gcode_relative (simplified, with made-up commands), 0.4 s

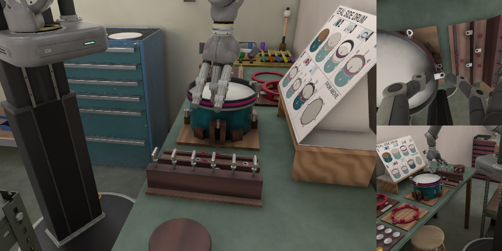R 514 283 159, 2 -7 -100, 33 -94 7, 34, tips 0 -29 175, 30 124 157, 0 28 178, -30 124 157. Base. Camera 954 -342 468, -59 65 -47, 75 66 -2

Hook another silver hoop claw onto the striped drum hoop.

G91 G1 X27.8 Y-12.7 Z21.8 A0.0 B-0.1 C-13.7 S23.4
M100 (thumb) 0.0 4.1 0.1
M100 (middle) 0.0 -5.3 -0.9
